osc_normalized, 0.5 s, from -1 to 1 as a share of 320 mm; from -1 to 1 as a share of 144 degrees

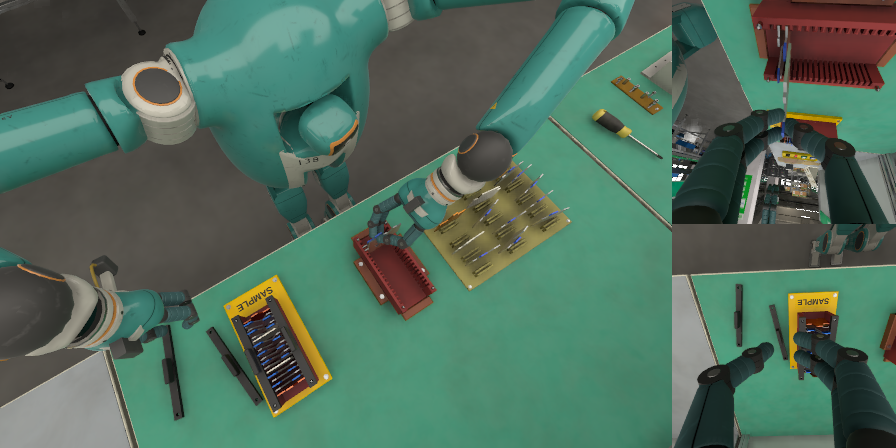R 341 -389 236, 0 0 -100, 0 100 0, 21, tips 0 -20 145, 12 18 147, -12 18 147. L 375 -11 151, -10 -59 -80, 99 -6 -9, 0, tips 0 7 145, 12 -7 146, -12 -7 146. Base. Camera 500 -175 713, -32 17 -93, 53 85 -3

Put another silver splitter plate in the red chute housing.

[0.000, 0.000, 0.000, 0.000, 0.000, 0.000, 0.66, 0.000, 0.000, 0.000, 0.000, 0.000, 0.000, 0.000, 0.000, 0.000, 0.002, -0.006, -0.035, -0.003, -0.007, 0.003, 1.00, 0.000, 0.000, 0.000, 0.000, 0.000, 0.000, 0.000, 0.000, 0.000, 0.000, 0.000, 0.000]
